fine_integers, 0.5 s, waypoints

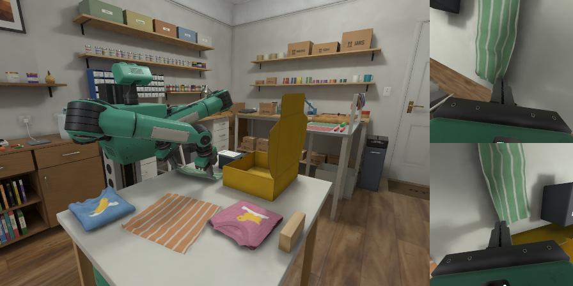R 558 54 46, -10 39 -91, -12 91 40, 2. L 354 26 44, 4 41 -91, 10 -91 -41, 2. Base. Camera 1094 -590 401, -60 76 -25, 78 62 0
55818,5410,4641,2145,-29959,-6256,206,35433,2649,4413,-27136,-1300,-876,204,0,0,0

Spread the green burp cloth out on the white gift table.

56100,3152,2966,2133,-29571,-7580,337,35687,431,2770,-26377,-1199,-805,63,-11,14,1
